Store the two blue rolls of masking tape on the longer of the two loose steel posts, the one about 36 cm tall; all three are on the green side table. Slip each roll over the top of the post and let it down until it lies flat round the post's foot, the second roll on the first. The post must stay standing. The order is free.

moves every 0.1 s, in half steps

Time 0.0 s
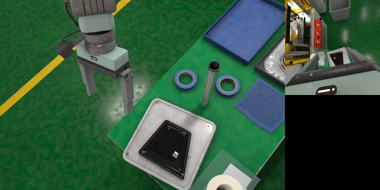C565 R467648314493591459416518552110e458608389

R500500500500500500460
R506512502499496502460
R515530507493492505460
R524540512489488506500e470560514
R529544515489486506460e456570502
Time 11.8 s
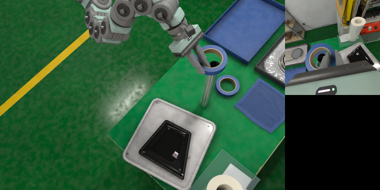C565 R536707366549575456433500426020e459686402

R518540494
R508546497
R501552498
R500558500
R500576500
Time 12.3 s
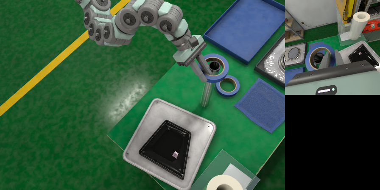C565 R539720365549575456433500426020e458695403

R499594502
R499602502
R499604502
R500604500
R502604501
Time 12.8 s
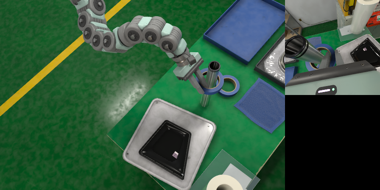C565 R539747365549575456433500426020e453713406

R502604501e490570521
R497606500e492572522
R500606503e490558521
R500608503
R500604500
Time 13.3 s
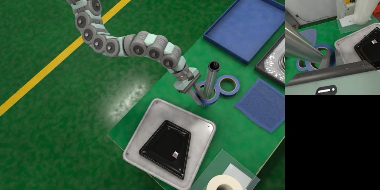C565 R539776365549575456433500426020e450729412

R500600500
R499598502
R499586502
R499564502
R502540501
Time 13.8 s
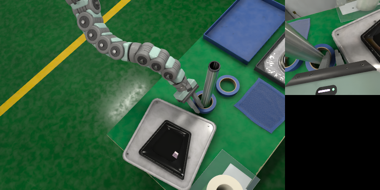C565 R539800365549575456433500426020e451741418

R500522500
R502510501500500500510
R502504501500500500508
hold
hold
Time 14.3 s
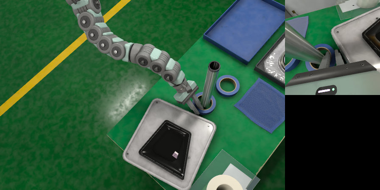C565 R539803365549575456433500426023e452742419

hold
hold
hold
hold
R491486508
R480470517
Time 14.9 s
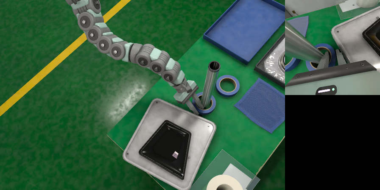C565 R538802365549575456433500426028e450742418

R471458531
R466452542500500500514
R468460565
R477468585502502501500
R493476594502508501500
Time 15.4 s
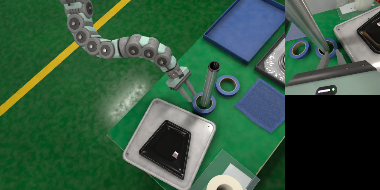C565 R530791380549575455433500426028e439740419

R514482591500512500500
R547488577500516500500
R572494554500520500500
R591496526498522499500
R594502504498524499500
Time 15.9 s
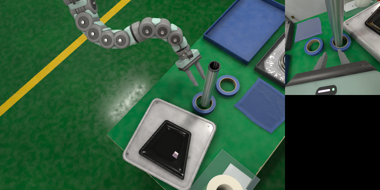C565 R544788397543574448422501437042e458740434

R590504488497522500500e619486570
R582504481497518500500
R568506482498512499500
R550504485498508499500
R528502489
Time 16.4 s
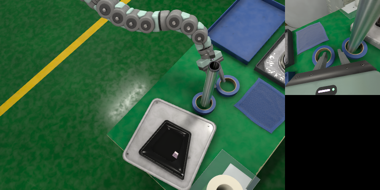C565 R564790393535573442414500449042e485733449

Re516500506
R500502497499502502500
hold
R502498501500500500500
hold
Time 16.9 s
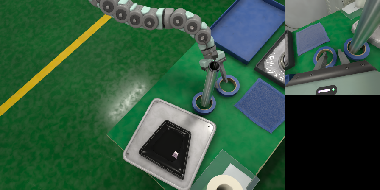C565 R566790393534573441413500450042e487732451

R497502497
R504514493e504506498
R506530484
R506540484
R505544488501498498460
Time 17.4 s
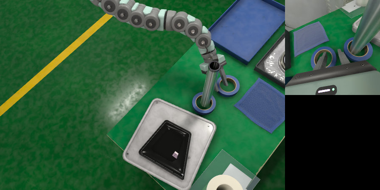C565 R566794390534573441413500450042e490732451

R502540491501498498460
R500532494500500500460
R502518501
R499510502500500500461
R500500500
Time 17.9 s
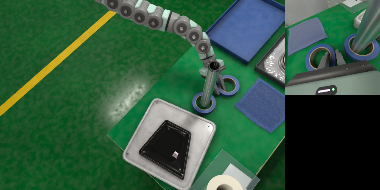C565 R567803389534573441414500450022e492732452

hold
hold
hold
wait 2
R500480500
R503458500
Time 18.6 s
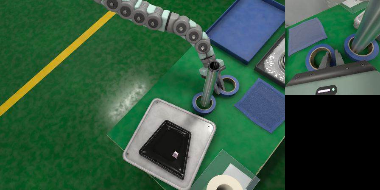C565 R567801389535573441414500450021e491732451

R506436502
R513414509500498500500
R516400509500496500500
R516396506500494500500
R516394506500494500500
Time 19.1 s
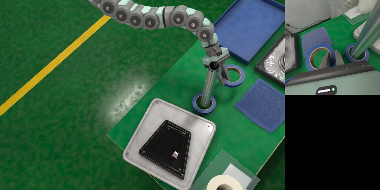C565 R569781391536573442415500447021e489727448

R515394507500494500500
R513394506500492500500
R512394505500492500500
R510392503500492500500
R509392502500492500500
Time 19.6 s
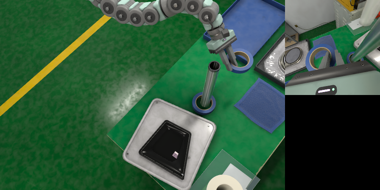C565 R572750393541573445420500440021e491714444

R503394497500492500500
R498392493500490500500
R492394491500490500500
R485394484500492500500
R473402477500492500500e482428463
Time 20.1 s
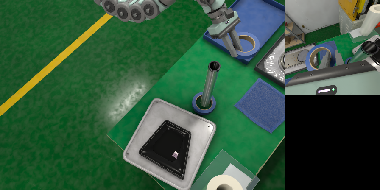C565 R571724392546573449425500434021e493699439

R459412468502492501500e461424453
R443426456502492501500e447440436
R432442447500492500500
R423464439500494500500
R417484440503494500500
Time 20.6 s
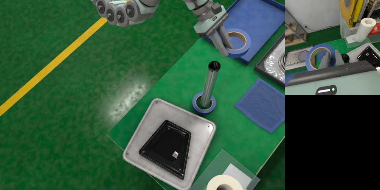C565 R555704380549573452431499428021e478686420

R419498438503494500500
R422508438
R438512452501498498500
R455512467
R477504483
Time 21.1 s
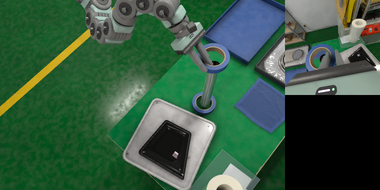C565 R537705367551573454433500426021e459687402

hold
R501498498
hold
hold
hold
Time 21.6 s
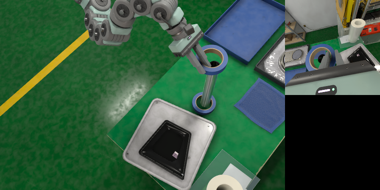C565 R536705366551573454433500426021e458687401

R510514498
R518532494
R514544496
R505550497
R500560500
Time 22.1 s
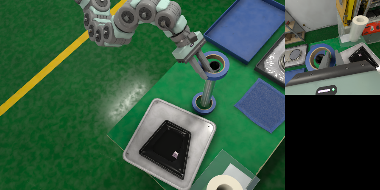C565 R539716365551573454433500426021e458693403

R500570500e480540504
R500584500
R500600500
R497608500
R499610502
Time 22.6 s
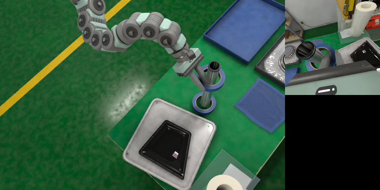C565 R539738365551573454433500426021e453708405

R499610502e487582518
R500610500e489578519
R499610502e486564520
R498608499e484554518
R497608500
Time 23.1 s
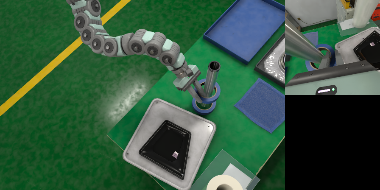C565 R539771365551573454433500426021e449726411

R500606500
R499604502
R500592503
R500568500
R500544500
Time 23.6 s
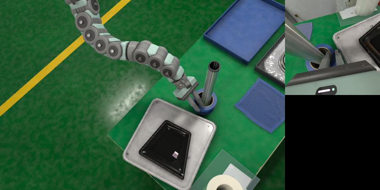C565 R539794365551573454433500426021e449739417

R502522501
R502510501500500500510
R500504500500500500507
hold
hold
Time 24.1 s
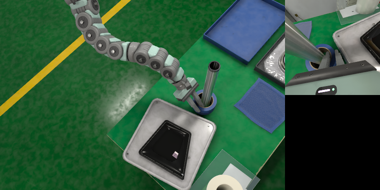C565 R539796365551573454433500426025e449741418

hold
hold
hold
hold
R491486508
R480470517
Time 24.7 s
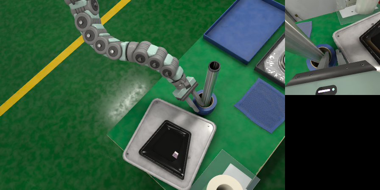C565 R538794366551573454433500426028e448741417

R468454528
R459444539502500501540
R452436543502500501540
R451432545502500501540
R451432545502500501540
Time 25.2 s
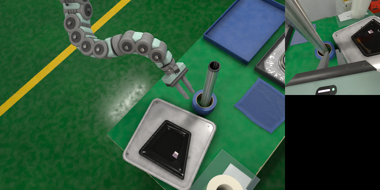C565 R526778377551573454433500426028e435734414

R452436543502500501540
R463450534502500501540
R476466522502500501540
R489482509500500500540
R495496503500500500540
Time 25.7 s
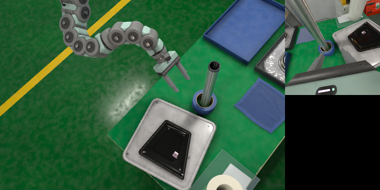C565 R519767383551573453433500426069e428729414

R499502502502500501540
R500500500502500501536
hold
hold
hold
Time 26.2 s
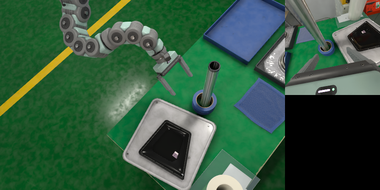C565 R519767383550573454433500426110e429729413

hold
hold
hold
hold
hold
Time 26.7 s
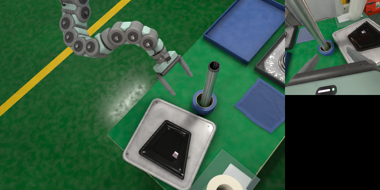C565 R519767383550573454433500426110e429729413

hold
hold
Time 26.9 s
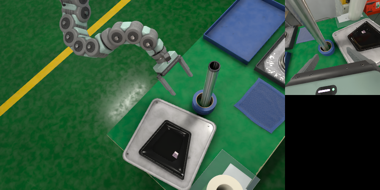C565 R519767383550573454433500426110e429729413

hold
hold
hold
hold
hold
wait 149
done
